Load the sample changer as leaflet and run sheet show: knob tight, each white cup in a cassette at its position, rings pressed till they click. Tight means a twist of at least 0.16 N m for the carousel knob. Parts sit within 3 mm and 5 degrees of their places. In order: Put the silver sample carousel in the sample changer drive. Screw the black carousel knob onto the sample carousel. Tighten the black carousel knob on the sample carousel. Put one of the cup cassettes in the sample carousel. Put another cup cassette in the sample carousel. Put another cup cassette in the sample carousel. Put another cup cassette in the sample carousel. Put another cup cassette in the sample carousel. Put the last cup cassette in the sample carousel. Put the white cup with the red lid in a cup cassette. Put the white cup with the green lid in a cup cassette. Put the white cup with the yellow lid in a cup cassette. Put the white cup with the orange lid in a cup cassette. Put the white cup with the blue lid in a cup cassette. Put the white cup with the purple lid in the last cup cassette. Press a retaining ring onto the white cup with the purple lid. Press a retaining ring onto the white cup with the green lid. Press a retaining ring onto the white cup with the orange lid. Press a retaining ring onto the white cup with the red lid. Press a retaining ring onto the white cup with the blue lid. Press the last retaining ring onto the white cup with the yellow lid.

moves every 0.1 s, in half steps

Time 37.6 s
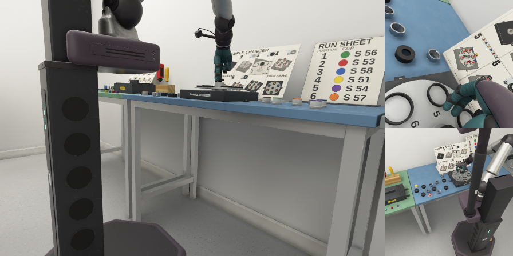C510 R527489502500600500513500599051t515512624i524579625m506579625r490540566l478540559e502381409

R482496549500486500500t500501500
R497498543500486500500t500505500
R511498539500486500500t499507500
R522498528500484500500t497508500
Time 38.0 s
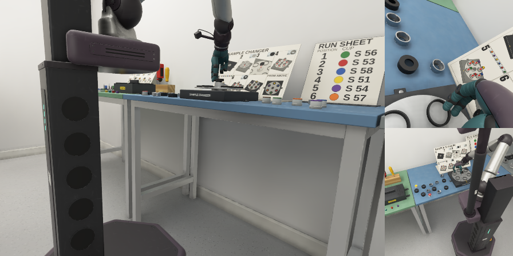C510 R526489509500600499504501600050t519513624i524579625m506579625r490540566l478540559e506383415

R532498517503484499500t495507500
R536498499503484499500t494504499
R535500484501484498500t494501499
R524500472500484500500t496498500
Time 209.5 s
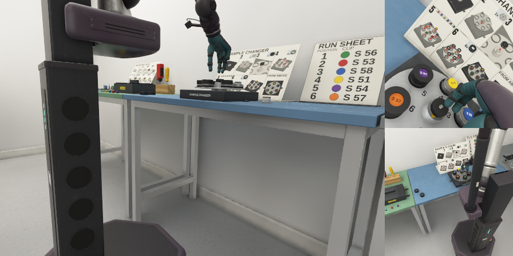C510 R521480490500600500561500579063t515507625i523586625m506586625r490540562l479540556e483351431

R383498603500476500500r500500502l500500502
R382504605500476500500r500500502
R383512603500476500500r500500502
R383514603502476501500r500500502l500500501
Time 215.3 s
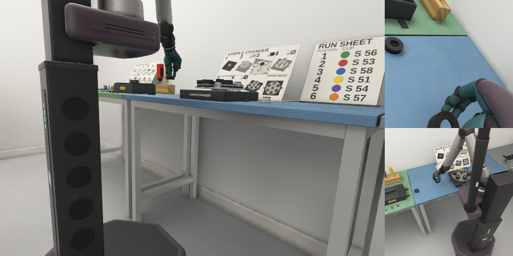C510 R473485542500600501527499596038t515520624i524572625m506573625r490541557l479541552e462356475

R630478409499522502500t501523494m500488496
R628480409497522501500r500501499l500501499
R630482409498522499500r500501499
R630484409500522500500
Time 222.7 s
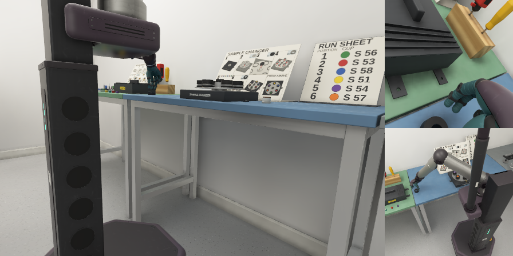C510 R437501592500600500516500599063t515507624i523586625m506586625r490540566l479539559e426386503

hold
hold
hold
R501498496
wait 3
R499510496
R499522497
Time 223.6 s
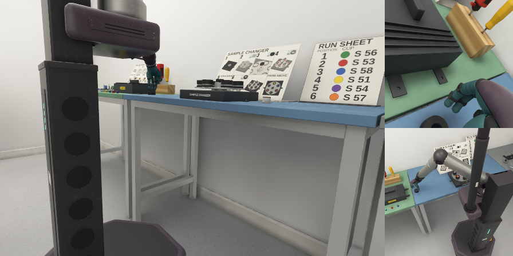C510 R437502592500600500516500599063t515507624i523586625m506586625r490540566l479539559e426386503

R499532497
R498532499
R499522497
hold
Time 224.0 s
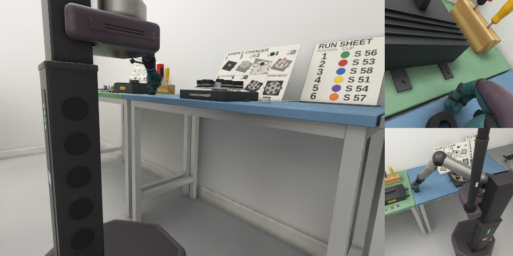C510 R437507592500600500516500599063t515507624i523586625m506586625r490540566l479539559e427390505

hold
hold
R501500496t500513500i500488500m500488500
hold
Rt500512500i500488500m500488500
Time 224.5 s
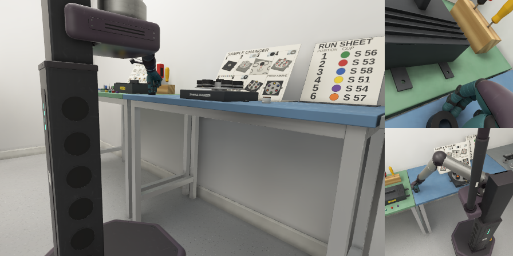C510 R437508592500600500516500599043t515518624i524576625m506575625r490540566l479539559e427390506

R499500497t500509500i500495500
Rt500503500i500498500m500498500
R499498497t501514497i499493498m500493497r500501498l500501498
R501486498t502525493i499488497m500488495r500500497l501500497
R504470495t503529492i499486497m500486495l501500497
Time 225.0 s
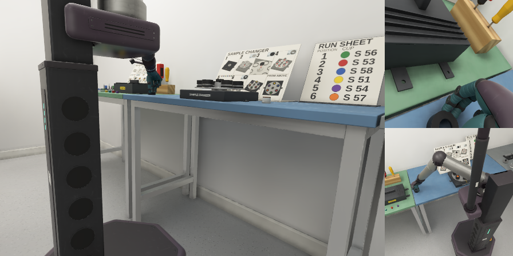C510 R437507592500600500516500599039t515519624i524573625m506573625r490541564l479539558e427390505

R515448486t502530492i499485497m500485496r500500497l501501497
R533434471502502501500i498484497r500500497l500500497
R562430451499506502500i498485497l500500498
R587432431499510502500t503529491r500500497l500500498
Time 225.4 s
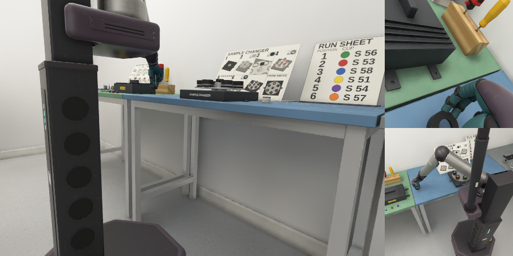C510 R442497588500600500517500598038t515520624i524573625m506573625r490540561l479539554e431380501

R604442418500512500500t503528492i498486497l500501498
R611452410500512500500t503527493i498487497m500486496r500501497
R614462406500512500500t502526493m500487496
R616466407500512500500t502525493i498487497l500501499
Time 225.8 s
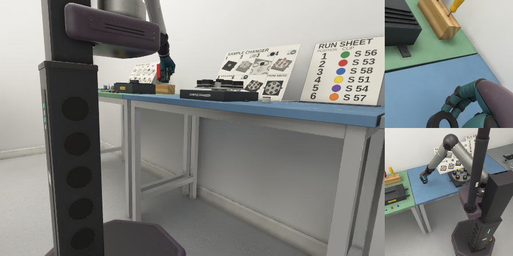C510 R462488573500600500525500597038t515520624i524573625m507573625r491541558l479540552e446368492

R616470407498512499500t502524494i498488497r499501499
R617474405498512499500m499488496l500501499
R617478405500514500500t502523494r499501499l500501499
R619480404500514500500r500501499
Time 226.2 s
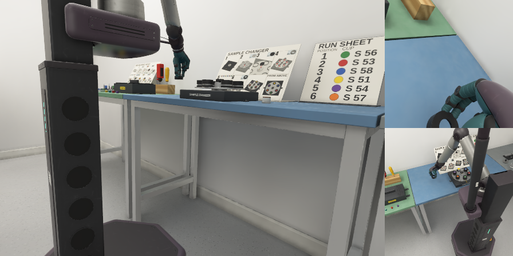C510 R483484557500600500532500595038t515520624i524573625m506573625r490542557l478541551e462360481

R619482404499514502500t502524494r500502499
R618484406500512500500
R618486406500512500500t502526493i499487497m500487496
R618488406500512500500
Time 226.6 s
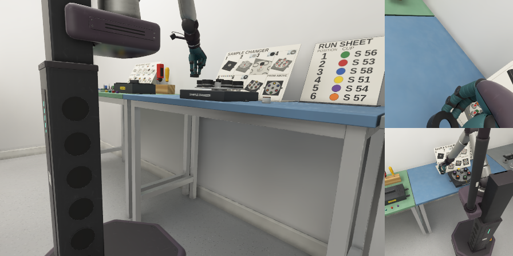C510 R504481541500600500540500592038t515520624i524573625m506573625r490543556l478542551e478357467

R619490404500514500500
R619494404499514502500
R617498403500512500500
R613500408500512500500
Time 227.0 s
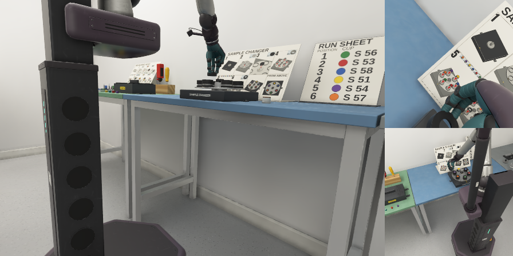C510 R526480525500600500547500588038t515520624i524573625m506573625r490543556l478542551e491358451

R600504419
R583508432500506500500
R557514453500504500500
R534516471
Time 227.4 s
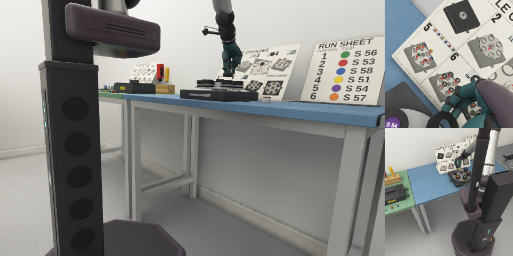C510 R542482512500600500551500586038t515520624i524573625m506573625r490543556l478542551e500362439

R513512487
hold
hold
hold
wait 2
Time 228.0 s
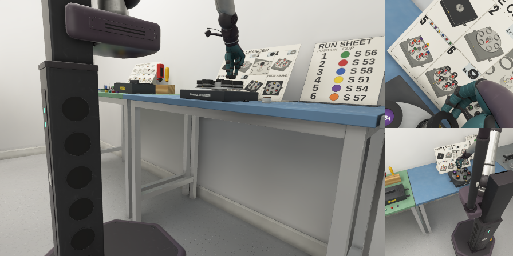C510 R543483511500600500551500586038t515520624i524573625m506573625r490543556l478542551e502364437

R498500499
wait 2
R500510500
R499520502
R499526502
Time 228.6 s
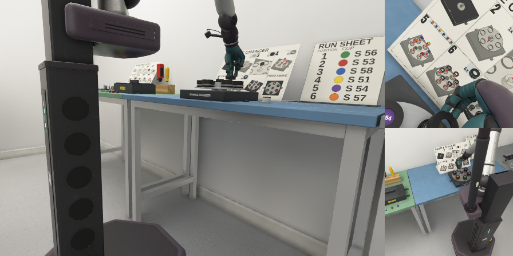C510 R543485511500600500551500586038t515520624i524573625m506573625r490543556l478542551e503365438

R498524499
R498522499
R499520497
R498518499
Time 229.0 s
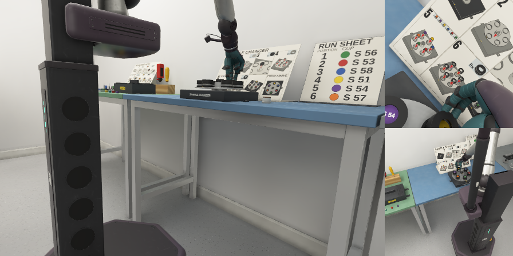C510 R543489512500600500551500586038t515520624i524573625m506573625r490543556l478542551e506367440

R499514497
R499512497
R499510497
R499510497
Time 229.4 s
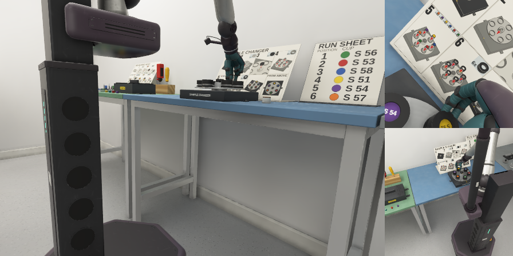C510 R543491511500600500551500586038t515520624i524572625m506573625r490543556l478542551e507369440

hold
hold
R498504499t501520495i498491498m500491497
R498498499t500507499i499497499m500497499
R499486497t500499500i500501500m500501500
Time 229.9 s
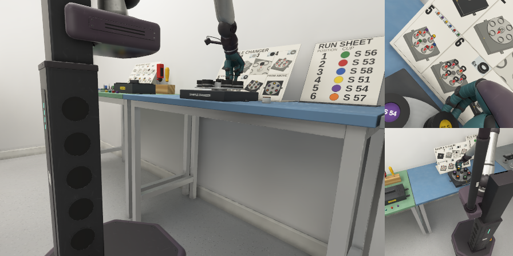C510 R543491512500600500551500586039t515518624i523573625m506573625r490543556l478542551e507369440

R497470495t500497500i501503500m500504500
R490446486t500496500i500505500m500505500
R480426471500498500500t500486500i500516500m500516500r500498503l500498504
R468408448500496500500t500488500i500513500m500513500r500496505l500499503
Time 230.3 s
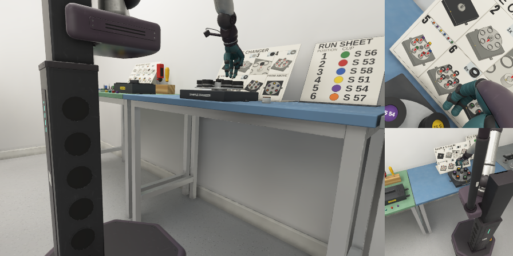C510 R542482509500600500551500586059t515509625i524584625m506584625r490542557l478541553e502363436

R456400427500494500500t500492500m501508500r500499505l501498506
R445394411500494500500t500499500r500499503
R441398403500494500500r500500502l500500503e390446391
R442412406499494502500r500500502l500500502e388458403
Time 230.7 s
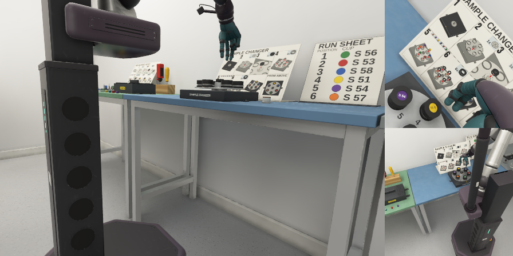C510 R533464493501600500548499588067t515505624i524588625m507588625r490540562l478540557e486353418

R447432418499494502500r500500502l500500502
R459458438r500500502
R472482457r500500502
R486496477r500500502l501500501
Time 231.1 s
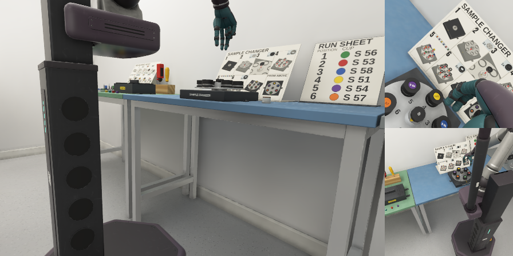C510 R526457483500600500546500589067t515506625i524588625m507588625r490541564l478539559e471349407

hold
R499498497
Rr500500501
hold
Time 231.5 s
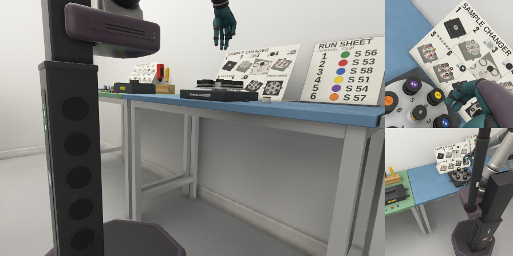C510 R526457482500600500546500589067t515506625i524588625m507588625r490540566l479539560e470349406

hold
hold
hold
hold
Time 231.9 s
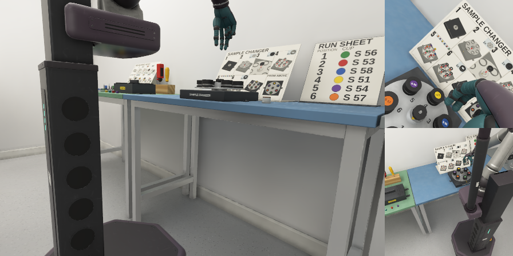C510 R526457482500600500546500589067t515506625i524588625m507588625r490540566l479539560e470349406

done
